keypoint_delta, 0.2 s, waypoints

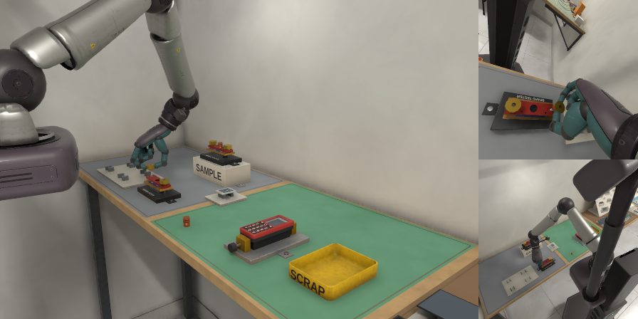R -263 317 1105, -1 100 0, -97 -1 -24, 11, tips 18 29 106, 18 64 108, 7 45 63, -10 43 56, -22 42 51. Base. Camera 379, 0 25 97, 100 1 0

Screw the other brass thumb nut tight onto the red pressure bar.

R499504499492499498512500503t500505498i501492496m500500500r500500500l501499501
